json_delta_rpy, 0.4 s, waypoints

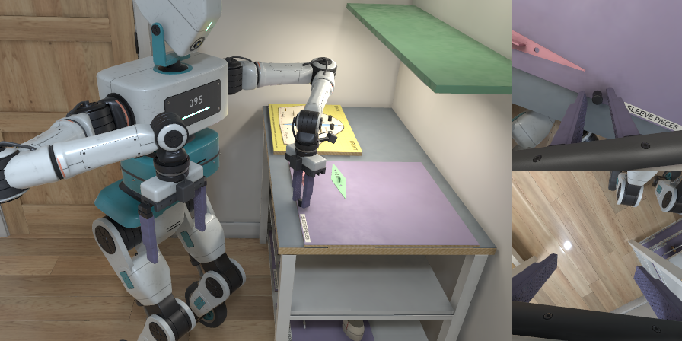R 349 -269 167, 0 0 -100, 0 100 0, 128. L 364 217 28, 0 0 -100, 95 -31 0, 33. Base. Camera 941 -781 795, -52 69 -51, 79 62 3

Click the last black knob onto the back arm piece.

{"left": {"position": {"x": 0.0, "y": 0.0, "z": 0.8}, "rotation": {"roll": 0.0, "pitch": -0.1, "yaw": 0.0}, "grip": 0.00}, "base": {"forward": 0.0, "left": -0.1, "turn_left": 0.0}}
